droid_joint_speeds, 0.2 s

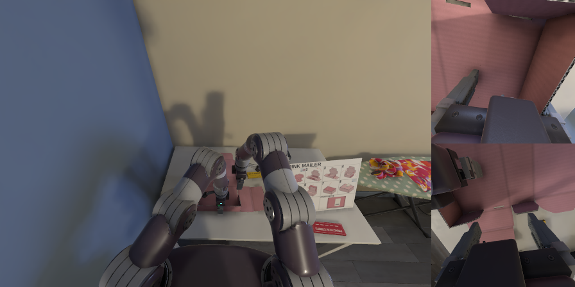R joints -8 53 7 88 0 32 -81, 511 -123 898, 1 0 -100, 100 -1 1, 94. L joints -30 73 -8 101 -3 13 -58, 419 -19 794, 3 0 -100, -100 1 -3, 94. Torso joints 765. Base. Camera 22 1 1646, 73 1 -69, 2 -100 0

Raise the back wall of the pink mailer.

[0.05, 0.66, -0.26, -0.93, 0.03, 0.53, -0.08, 0.00, 0.00, 0.00, 0.00, 0.00, 0.00, 0.00, 0.00, 0.00, 0.000, 0.000, 0.000, 0.00]
